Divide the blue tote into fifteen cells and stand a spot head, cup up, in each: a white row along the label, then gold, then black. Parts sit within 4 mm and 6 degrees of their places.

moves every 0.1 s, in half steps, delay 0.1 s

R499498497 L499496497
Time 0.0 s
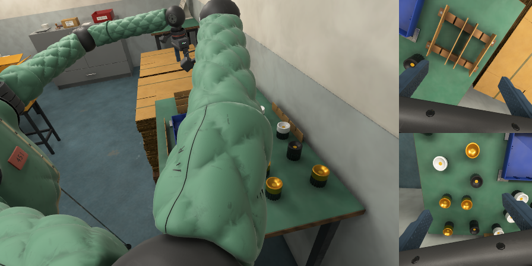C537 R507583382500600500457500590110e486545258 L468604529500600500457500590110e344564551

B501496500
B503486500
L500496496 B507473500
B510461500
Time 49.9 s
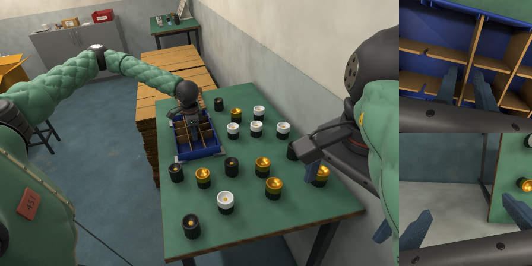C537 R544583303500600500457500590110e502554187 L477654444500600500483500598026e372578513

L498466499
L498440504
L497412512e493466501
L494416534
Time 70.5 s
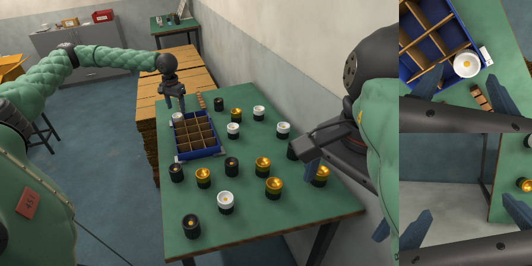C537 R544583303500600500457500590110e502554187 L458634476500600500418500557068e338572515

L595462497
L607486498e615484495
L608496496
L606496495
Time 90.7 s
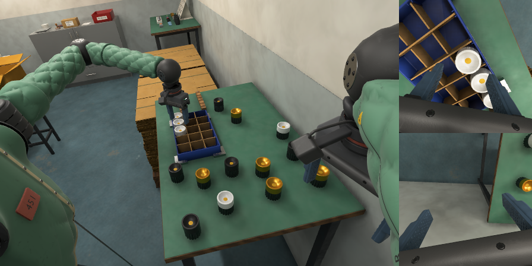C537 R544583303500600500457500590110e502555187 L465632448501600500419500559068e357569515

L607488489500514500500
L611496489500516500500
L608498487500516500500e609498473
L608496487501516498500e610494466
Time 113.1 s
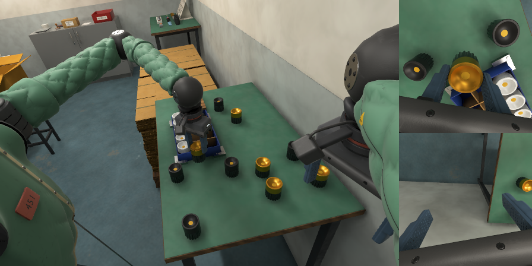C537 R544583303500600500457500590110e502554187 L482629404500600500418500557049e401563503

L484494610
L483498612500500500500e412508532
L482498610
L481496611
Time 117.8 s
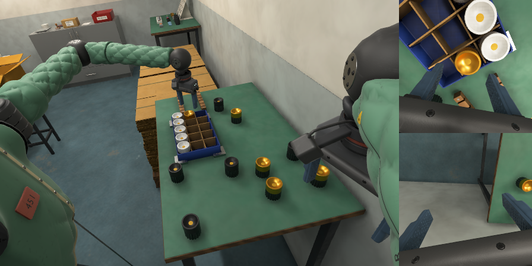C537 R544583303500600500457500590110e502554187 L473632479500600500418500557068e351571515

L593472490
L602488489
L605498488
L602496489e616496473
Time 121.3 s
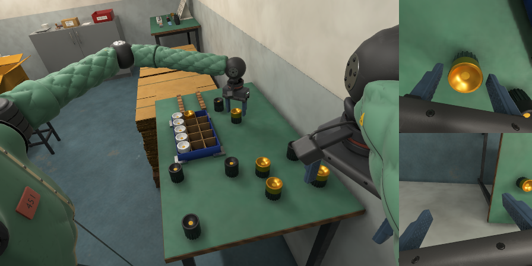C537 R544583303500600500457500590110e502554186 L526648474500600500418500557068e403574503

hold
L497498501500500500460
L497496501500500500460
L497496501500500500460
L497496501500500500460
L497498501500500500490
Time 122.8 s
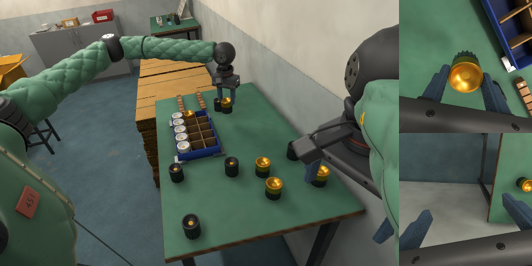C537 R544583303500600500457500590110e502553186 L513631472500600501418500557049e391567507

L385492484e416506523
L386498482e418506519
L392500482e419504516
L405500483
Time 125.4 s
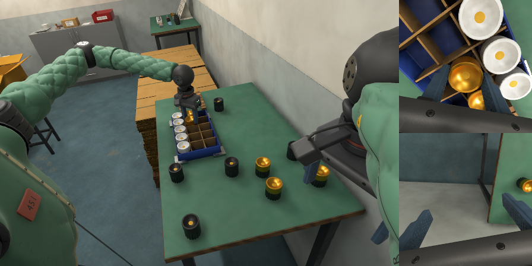C537 R544583303500600500457500590110e502555187 L473647465500600500418500557049e358573515

hold
hold
hold
L498500499500500500519
hold
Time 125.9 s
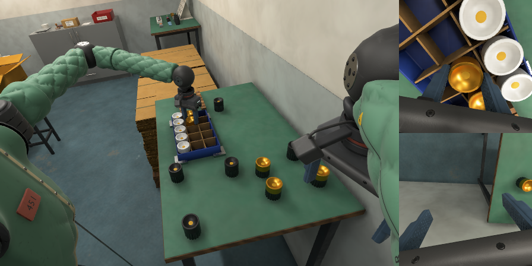C537 R544583303500600500457500590110e502555187 L474647465500600500418500557049e358574515

hold
hold
L498492499
L498472499
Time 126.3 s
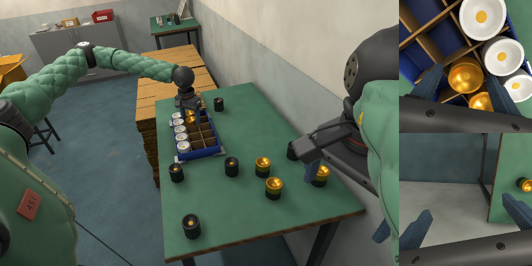C537 R544583303500600500457500590110e502555187 L474648465500600500418500557068e359574515

L498448499
L504420495
L515406485500502500500e526466496
L542422462500506500500
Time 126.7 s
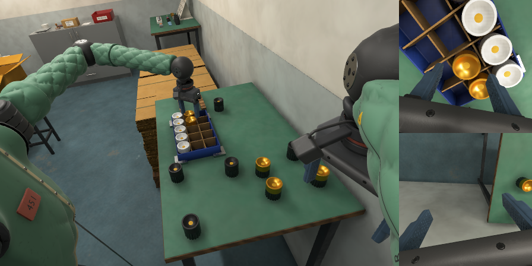C537 R544583303500600500457500590110e502555187 L474636464500600500418500557068e358571515

L567456439500508500500
L583484427500510500500
L587496422500512500500e623490472
L587498422500512500500e623492465
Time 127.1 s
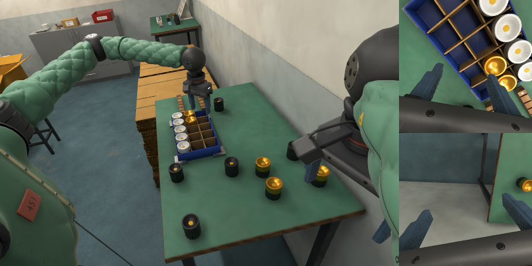C537 R544583303500600500457500590110e502555187 L489628452500600500422500563068e374566512

L587496424501510498500e619498461
L587498424501510498500e620498453
L587496424499512497500
L586496426498512499500
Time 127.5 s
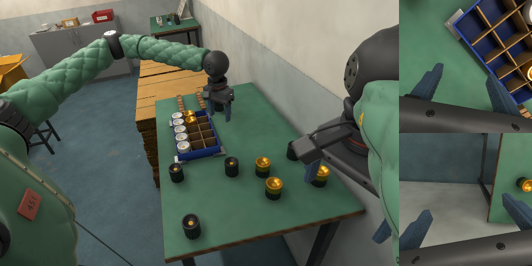C537 R544583303500600500457500590110e502555187 L508628436500600500427499569068e398564504

L587496424500512500500
L584498425501512498500e605502436
L584498425499512497500e603502431
L583496427499510497500e598508429
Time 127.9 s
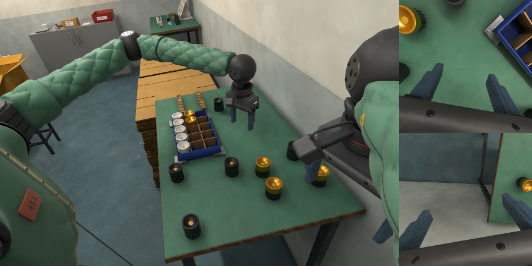C537 R544583303500600500457500590110e502555187 L527628420500600500434500575068e420564492

L586498426500510500500e599510420
L586498426501512498500e597510415
L586498426501512498500e589512414
L583496427499510497500e586516410
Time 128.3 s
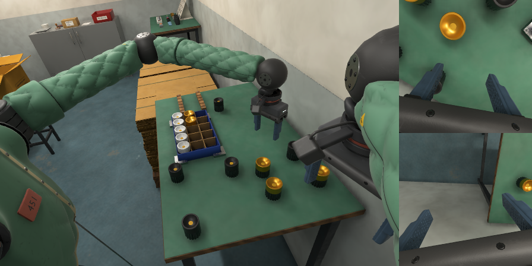C537 R544583303500600500457500590110e502555187 L545628404500600500440500580068e439563477

L586494426499510497500e588516400
L585496428501512498500e581512396
L587498424501512498500
L586502426501510498500
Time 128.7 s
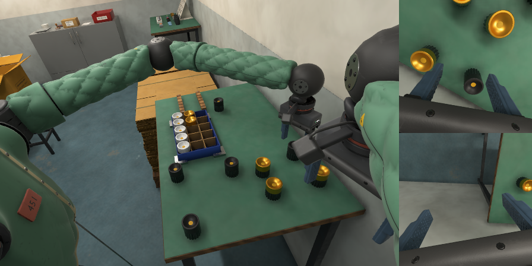C537 R544583303500600500457500590110e502554187 L564628388499600500446500584068e455565459

L580510430501508498500
L558532451501506498500e551532405
L531550474
L511548494
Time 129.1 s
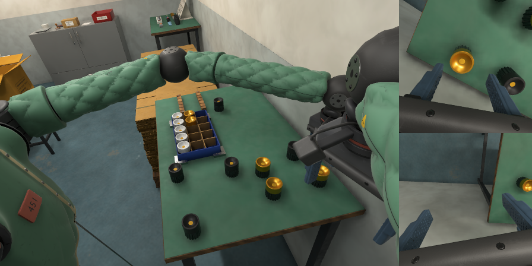C537 R544583303500600500457500590110e502555187 L579633375499600500451499587068e467568439

L500534500
L497514503
L497502501
hold
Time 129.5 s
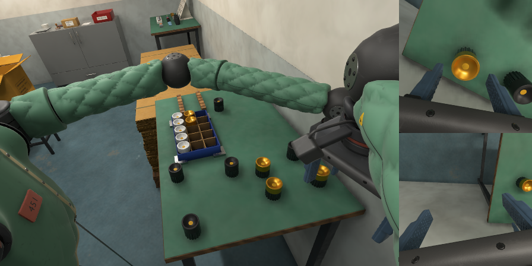C537 R544583303500600500457500590110e502555187 L580639375500600500451500587068e468573437

hold
hold
hold
L497496503
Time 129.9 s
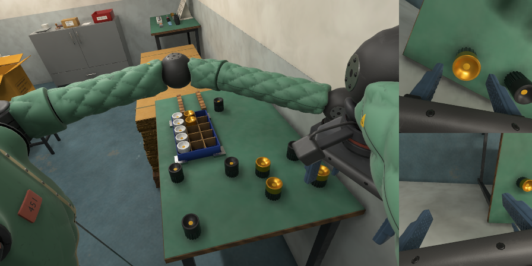C537 R544583303500600500457500590110e502555187 L580639374500600500451500587068e469573436

L496496505
hold
hold
hold
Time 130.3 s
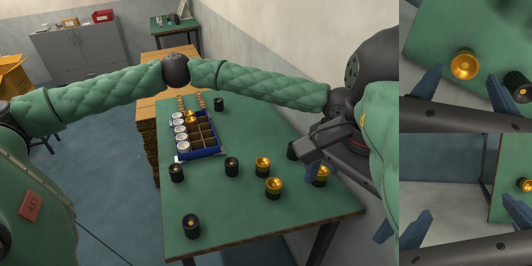C537 R544583303500600500457500590110e502555187 L580639375500600500451500587068e468573437

L497508501
L497522501
L497534501
L497536501e509530480
L497528501e509522480
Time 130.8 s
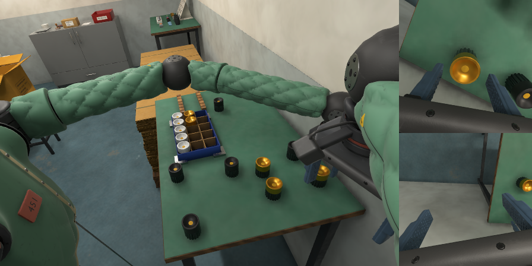C537 R544583303500600500457500590110e502555187 L580644375500600500451500587068e469575437

L497514501
L497504501
L497498501
hold
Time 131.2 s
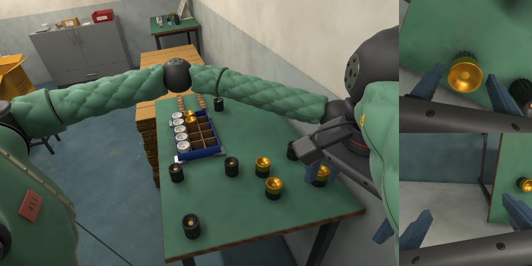C537 R544583303500600500457500590110e502555187 L580648375500600500451500587068e469577436

hold
hold
hold
L496496498
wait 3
L497496501500502500460
L497496501500502500460
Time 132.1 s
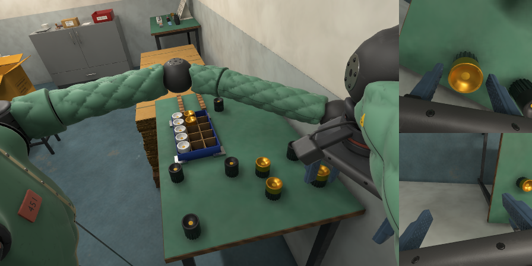C537 R544583303500600500457500590110e502554187 L580648375500600500451500587068e469577436

L497498501498500499460
hold
hold
hold
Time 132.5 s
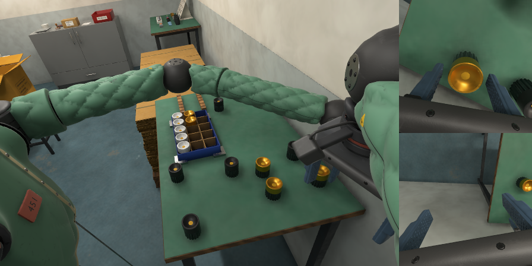C537 R544583303500600500457500590110e502554187 L580648375500600500451501587068e469577437

L497496501500500500460
L497496501500500500490
L496484500500500500490
L496464500500500500490
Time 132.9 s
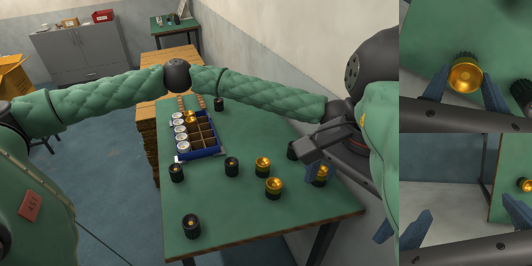C537 R544583303500600500457500590110e502554187 L580648375500600499451500587049e469577436

L487440510
L469420522e490466519
L448420536500498500500e478460543
L429436550500494500500
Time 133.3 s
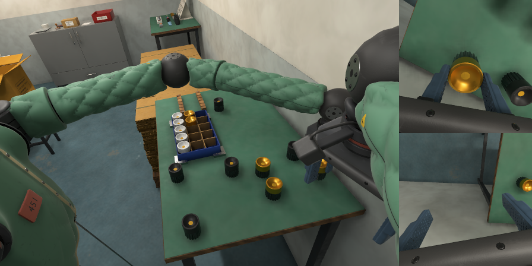C537 R544583303500600500457500590110e502555187 L576636378500600500451500587049e464569444

L418460559500490500500
L412474565500488500500
L409488566499488502500e446498577
L406496567499488502500e442498575
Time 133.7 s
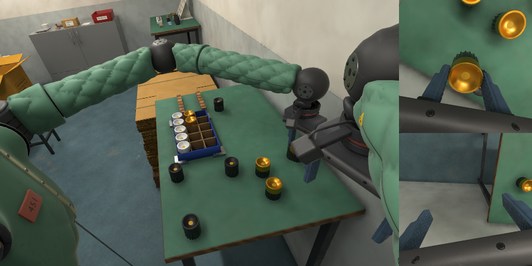C537 R544583303500600500457500590110e502555187 L562629388501600500446501584049e455566459

L407498565499488502500e439502572
L406498567499486502500e435506570
L406496567499486502500e429506570
L409496566499488502500e430504564
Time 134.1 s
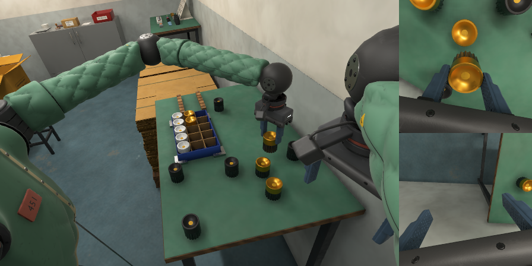C537 R544583303500600500457500590110e502555187 L543629402501600500439501579049e440564476

L406498567499488502500e426504562
L407498565499486502500
L407498565500486500500
L408500567502486501500
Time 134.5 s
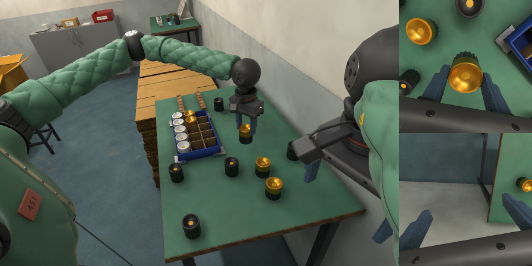C537 R544583303500600500457500590110e502554187 L524628415501600500432501573049e422563491

L409498566501488503500e420504546
L408498568499488502500e411504547
L409498566500488500500e408504543
L409496566500486500500
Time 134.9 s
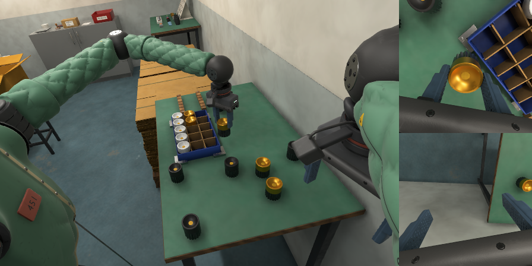C537 R544583303500600500457500590110e502555187 L506629429501600500425500566049e402564502

L409496566499486502500
L409498566499488502500
L418500559500492500500e414512524
L431500549500496500500e428506517
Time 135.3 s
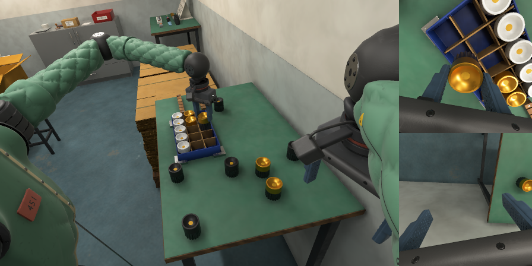C537 R544583303500600500457500590110e502555187 L487628443500600500419500559049e380565510

L448502536
L466506523
L485504511
L494500504
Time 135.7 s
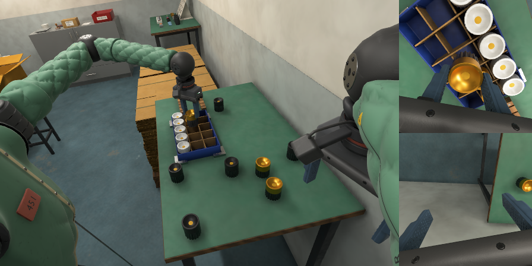C537 R544583303500600500457500590110e502555187 L476630450501600500418501558049e366567513

hold
hold
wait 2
L498498499
hold
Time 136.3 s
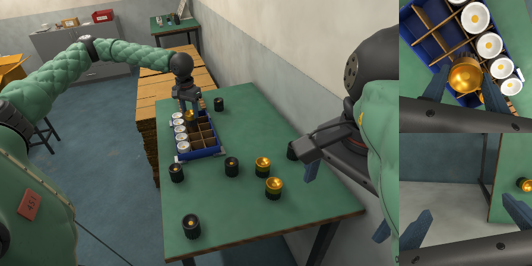C537 R544583303500600500457500590110e502555187 L476630451500600500418500558049e365567514

L500498500
hold
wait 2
L496514498
L496532500
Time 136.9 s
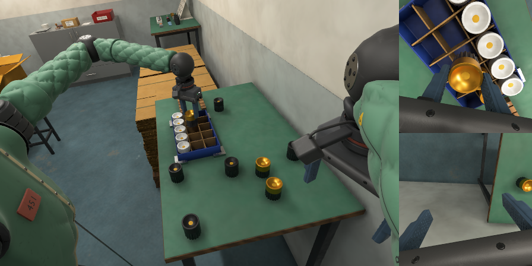C537 R544583303500600500457500590110e502555187 L476630451500600500418500558049e366567514

L497542501
L497542501
L498546499e513516499
L498548499e513516499
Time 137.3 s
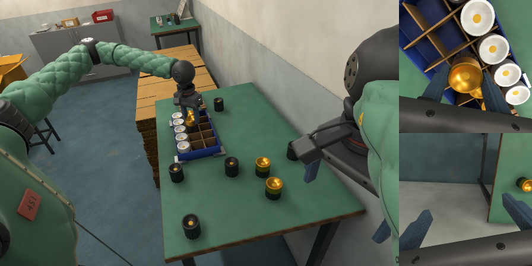C537 R544583303500600500457500590110e502555187 L476638451500600500418500558049e366570514

L498538499
L497526501
L497510501
hold
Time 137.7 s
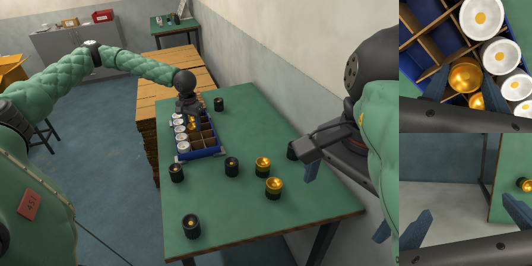C537 R544583303500600500457500590110e502555187 L476647451500600500418500558049e367573514

hold
L498498499500500500519
hold
hold
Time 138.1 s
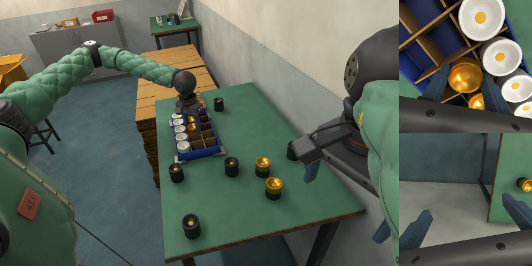C537 R544583303500600500457500590110e502555187 L476647451500600500418500558052e367573514

hold
L498486499
L497468501
L502442494
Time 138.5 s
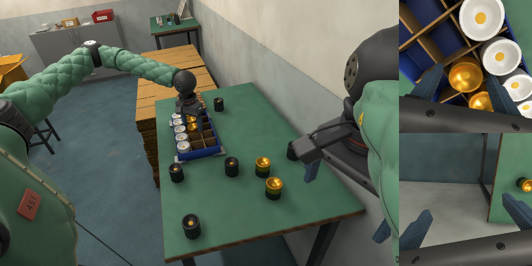C537 R544583303500600500457500590110e502555187 L476646451500600500418500558068e367573514

L513420486e524470495
L532428466e558468486
L554454445e590474477
L570482428
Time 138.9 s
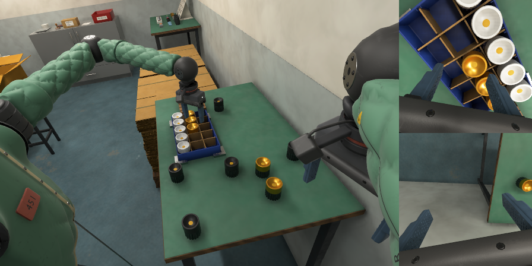C537 R544583303500600500457500590110e502555187 L481632446500600500418500558068e371567513

L576492424
L574498423500498500500
L572498422e615498455
L572496422e607496454
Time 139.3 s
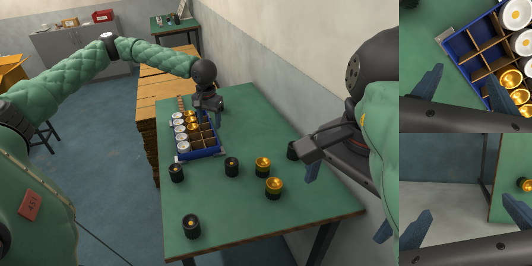C537 R544583303500600500457500590110e502555187 L498632429500600500418500557068e398565504

L574496423e607500448
L573498425e601504445
L573498427e599502440
L573498425
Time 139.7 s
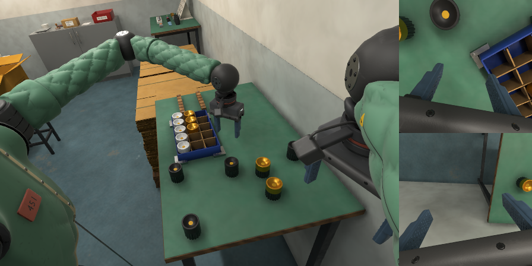C537 R544583303500600500457500590110e502555187 L513631414500600500418500557068e413564496

L573498425
L573496425
L573500427e588508426
L562510437
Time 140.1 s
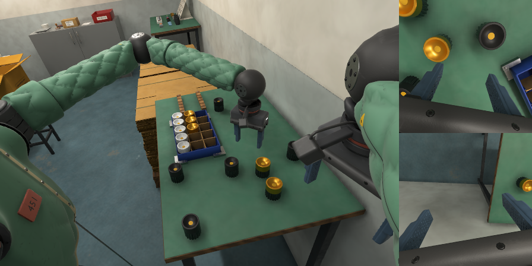C537 R544583303500600500457500590110e502555187 L529631398499600500418500557068e432565483

L545526452
L524534473
L509530489
L500518500
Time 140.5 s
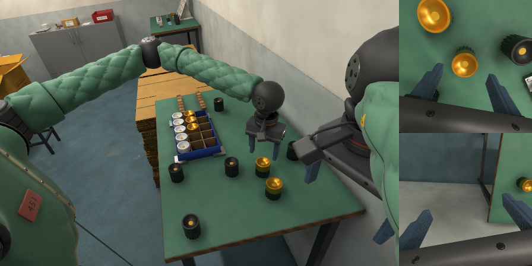C537 R544583303500600500457500590110e502555187 L538637389500600500418500557068e443567474

hold
hold
hold
hold
